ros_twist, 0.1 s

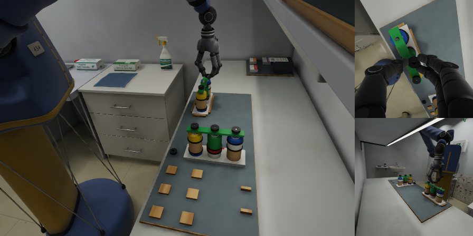R 836 52 191, 0 -1 -100, 64 -77 1, 18, tips 0 -24 176, 15 17 178, -15 17 177. Camera 561 -896 600, 9 82 -56, 98 -16 -8

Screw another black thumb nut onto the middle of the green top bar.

twist: {linear: {x: -0.062, y: 0.017, z: -0.015}, angular: {x: -0.07, y: 0.02, z: 1.00}}
gripper: {position: 0.004}
thumb: {thumb_x: 0.000, thumb_y: 0.000, thumb_z: 0.000}
index: {index_x: 0.000, index_y: 0.000, index_z: 0.000}
middle: {middle_x: 0.000, middle_y: 0.000, middle_z: 0.000}
